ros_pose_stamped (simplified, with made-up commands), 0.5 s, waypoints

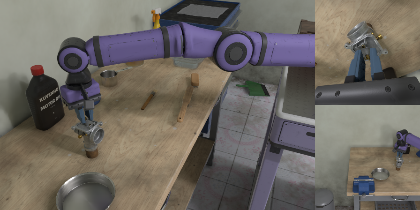R 721 -804 153, 1 0 -100, 88 -48 1, 14. Camera 1234 -332 622, -76 -35 -55, -42 91 -1
pose: {position: {x: 0.7213, y: -0.8035, z: 0.1529}, orientation: {x: 0.861, y: 0.509, z: 0.004, w: 0.001}}
gripper: {position: 0.0137}

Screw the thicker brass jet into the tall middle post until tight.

pose: {position: {x: 0.7203, y: -0.8033, z: 0.1536}, orientation: {x: 0.650, y: 0.760, z: 0.003, w: 0.003}}
